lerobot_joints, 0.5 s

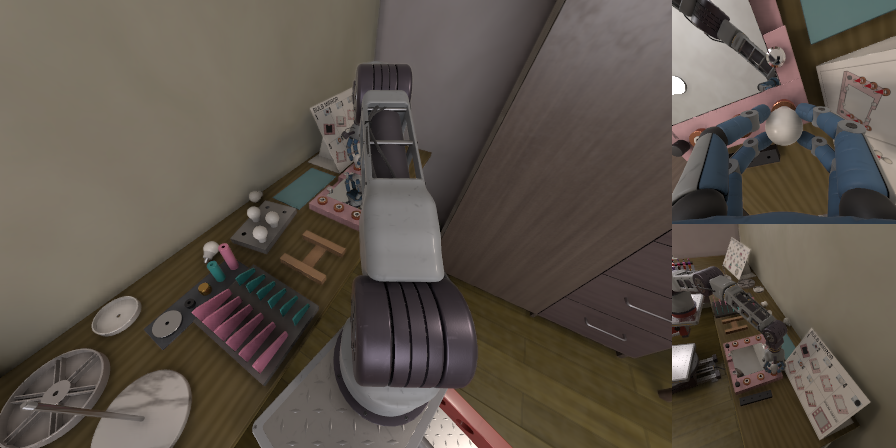R joints 47 64 46 0 69 -39, 836 -556 79, 0 0 -100, 99 -13 0, 27, tips 18 -22 147, 18 21 147, -18 23 146, -18 -21 147. Torso joints 318. Base. Camera 296 132 571, 49 -50 -72, -71 -70 0
{"j1.pos": 46.5, "j2.pos": 64.4, "j3.pos": 46.4, "j4.pos": 0.0, "j5.pos": 69.2, "j6.pos": -39.3, "grip.pos": 22, "thumb_x.pos": 18.2, "thumb_y.pos": -22.3, "thumb_z.pos": 146.5, "index_x.pos": 18.4, "index_y.pos": 21.2, "index_z.pos": 146.8, "middle_x.pos": -18.4, "middle_y.pos": 22.6, "middle_z.pos": 146.2, "ring_x.pos": -18.4, "ring_y.pos": -21.4, "ring_z.pos": 146.7, "t1.pos": 318.2, "forward.pos": 0.0, "left.pos": 0.0, "turn_left.pos": 0.0}

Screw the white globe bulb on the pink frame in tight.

{"j1.pos": 46.5, "j2.pos": 64.6, "j3.pos": 46.0, "j4.pos": 0.0, "j5.pos": 69.5, "j6.pos": 14.5, "grip.pos": 6, "thumb_x.pos": 18.3, "thumb_y.pos": -8.9, "thumb_z.pos": 141.6, "index_x.pos": 18.4, "index_y.pos": 1.9, "index_z.pos": 138.9, "middle_x.pos": -18.4, "middle_y.pos": 5.1, "middle_z.pos": 139.4, "ring_x.pos": -18.4, "ring_y.pos": -2.2, "ring_z.pos": 138.8, "t1.pos": 318.2, "forward.pos": 0.0, "left.pos": 0.0, "turn_left.pos": 0.0}
